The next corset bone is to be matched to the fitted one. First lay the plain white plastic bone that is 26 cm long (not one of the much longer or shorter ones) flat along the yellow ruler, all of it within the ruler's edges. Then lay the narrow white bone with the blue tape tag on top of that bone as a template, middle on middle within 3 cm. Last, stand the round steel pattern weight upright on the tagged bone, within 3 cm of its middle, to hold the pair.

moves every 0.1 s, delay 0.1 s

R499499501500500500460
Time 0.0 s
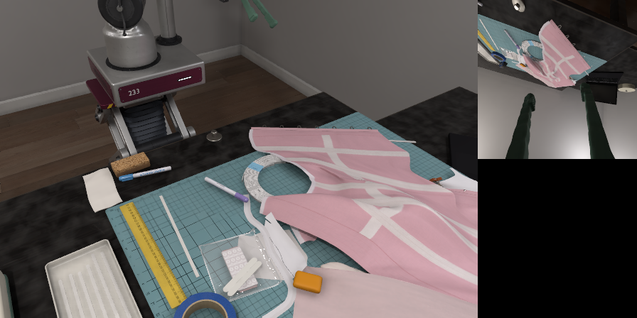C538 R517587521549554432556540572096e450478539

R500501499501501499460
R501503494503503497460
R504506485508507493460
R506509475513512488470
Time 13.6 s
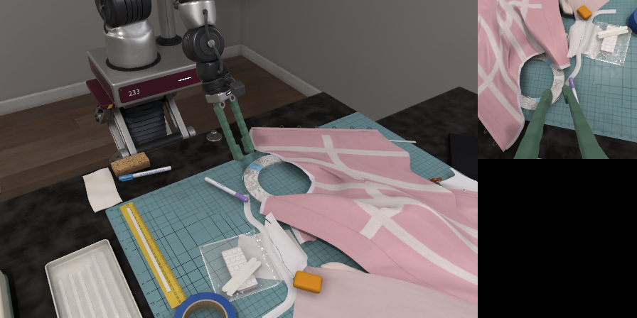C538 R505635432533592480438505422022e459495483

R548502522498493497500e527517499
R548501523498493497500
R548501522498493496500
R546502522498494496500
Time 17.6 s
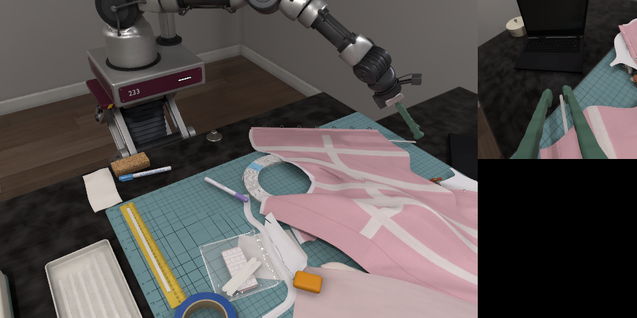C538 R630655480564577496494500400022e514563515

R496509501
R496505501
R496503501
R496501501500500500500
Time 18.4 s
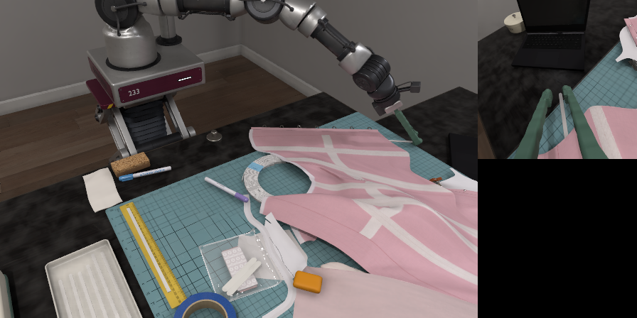C538 R630660480564577497495500400022e514568515

R497497511500495499500
R497496511500495499500
R497498510500496500500
R497498506500497500500
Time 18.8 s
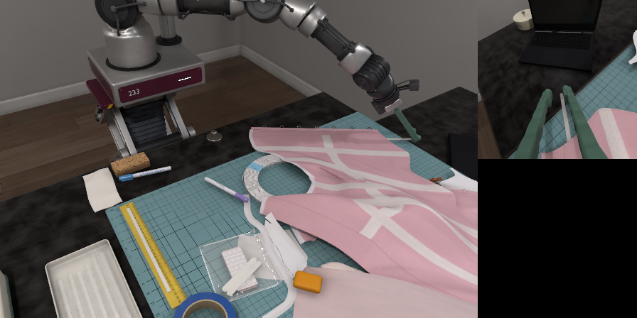C538 R631660485564577502503500400022e514568514

R496498504
hold
hold
R495498499500498499500
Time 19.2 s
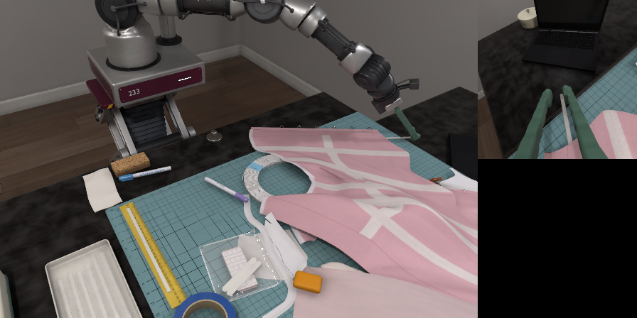C538 R631660487563577504506500400022e514568514

R493499497500497499500
R491498497
R489498499
R490498500
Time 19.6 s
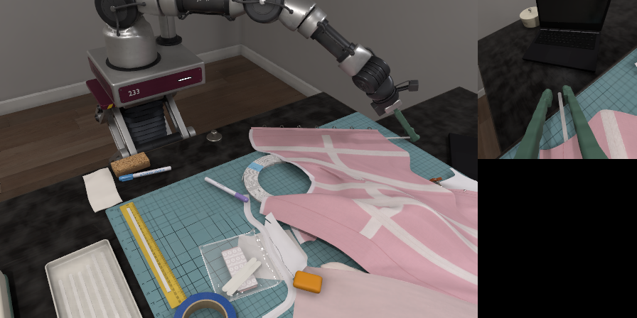C538 R630660486564577505509500400022e514567512

R492498500500500500500
R494498501
hold
hold
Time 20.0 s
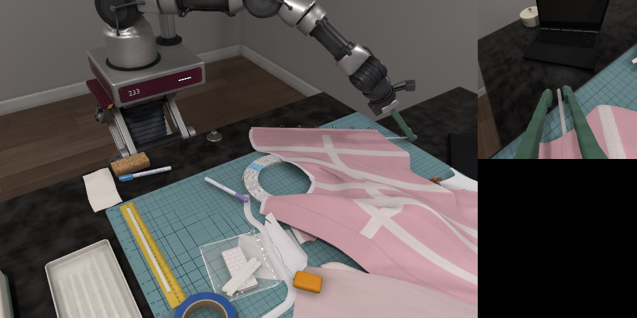C538 R628660486564577506509500400022e514564512

R496499501500500500478
R496499501
hold
hold
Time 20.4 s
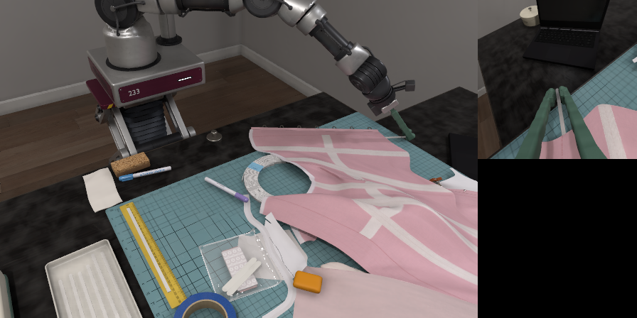C538 R628660486563577506509500400002e514564512

hold
hold
hold
R497498500
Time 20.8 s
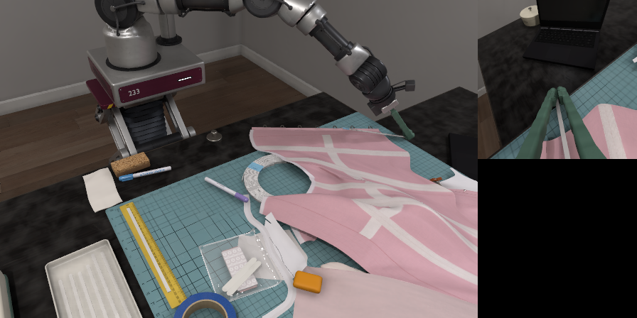C538 R627660486563577506509500400000e514564512

hold
hold
hold
hold
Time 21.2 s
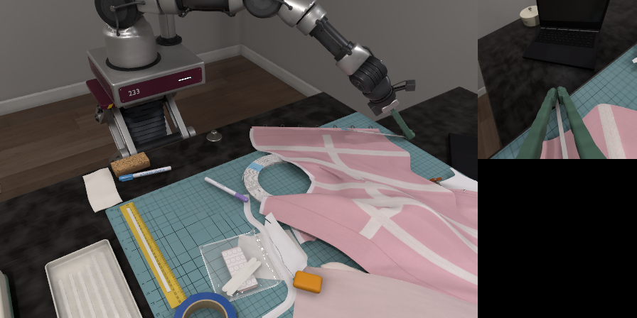C538 R628660486563577506509500400000e514564512

hold
hold
R497497501
R497496501
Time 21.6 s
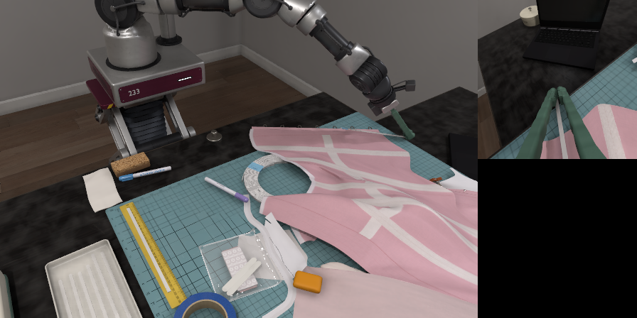C538 R628660486563577506509500400000e514564512

R496496501
R496496500
hold
hold
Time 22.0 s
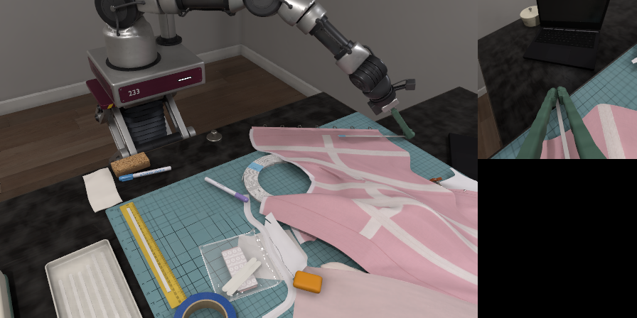C538 R628659486563577506509500400000e514563512

R497497501
R497496501
R497495501
R496495501
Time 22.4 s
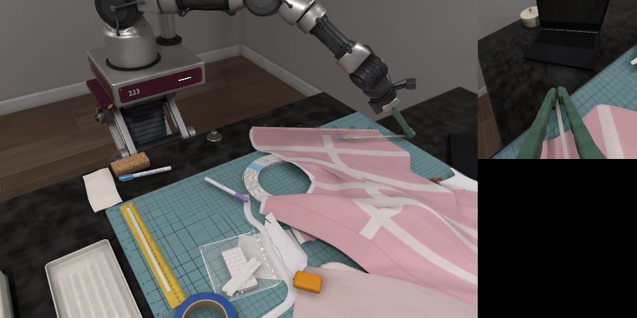C538 R628659486563577506509500400000e514563512

R496494502500500499522
R497494503
R497496503
hold
